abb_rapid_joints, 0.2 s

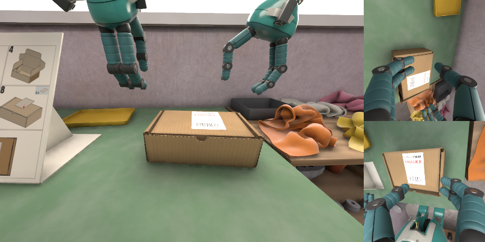R joints 96 63 -68 93 -72 79 -34, 514 -136 1021, 1 34 -94, -8 -94 -34, 61, tips 0 -39 145, 12 40 147, -12 39 147. L joints 134 57 -108 123 -102 60 93, 485 84 1037, 52 -4 -85, 85 -7 53, 40, tips 0 29 145, 12 -28 147, -12 -28 147. Torso joints 463. Base. Head 0 22. Camera 200 0 1048, 93 0 -37, 0 -100 0
T_ROB_R: MoveAbsJ [95.9,63.2,-67.5,93.3,-71.6,78.7,-34.1], vmax, fine, tool0;
T_ROB_R: g_MoveTo 61.5;
T_ROB_R: Set_thumb [0.0,-39.1,145.2];
T_ROB_R: Set_index [11.5,39.8,146.7];
T_ROB_R: Set_middle [-11.5,39.2,147.1];
T_ROB_L: MoveAbsJ [133.7,56.9,-108.1,122.5,-101.8,60.2,92.9], vmax, fine, tool0;
T_ROB_L: g_MoveTo 39.9;
T_ROB_L: Set_thumb [0.0,29.1,145.5];
T_ROB_L: Set_index [11.5,-27.8,146.9];
T_ROB_L: Set_middle [-11.5,-28.0,146.8];
Set_torso [462.6];
Set_base [0.0,0.0,0.0];
Set_head [0.0,21.8];

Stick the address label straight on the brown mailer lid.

T_ROB_R: MoveAbsJ [95.6,68.9,-65.6,96.7,-68.8,81.1,-35.5], vmax, fine, tool0;
T_ROB_R: g_MoveTo 60.8;
T_ROB_R: Set_thumb [0.0,-39.3,145.2];
T_ROB_R: Set_index [11.5,38.5,146.7];
T_ROB_R: Set_middle [-11.5,39.0,146.8];
T_ROB_L: MoveAbsJ [133.6,56.9,-108.2,122.4,-101.8,60.1,92.9], vmax, fine, tool0;
T_ROB_L: Set_thumb [0.0,29.0,145.4];
T_ROB_L: Set_index [11.5,-27.6,146.8];
T_ROB_L: Set_middle [-11.5,-27.4,146.8];
Set_base [0.0,-0.1,0.0];
Set_head [0.1,21.8];
